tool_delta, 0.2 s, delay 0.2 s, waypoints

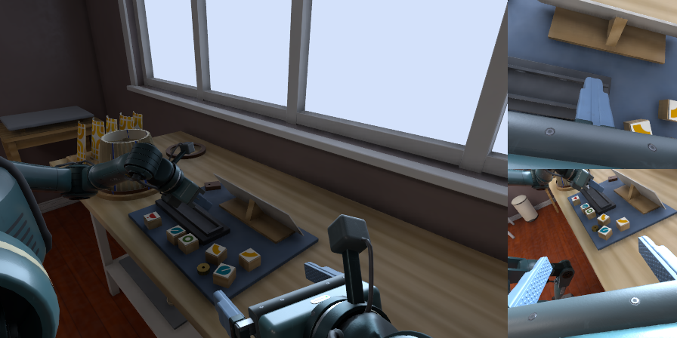R 19 278 280, -39 40 83, 91 2 42, 110. L -120 404 681, 50 75 43, 66 0 -75, 0. Base. Camera 502, 0 41 91, 100 0 0

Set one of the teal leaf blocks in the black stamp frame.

R500500500 L494518495490500511544 B500500500
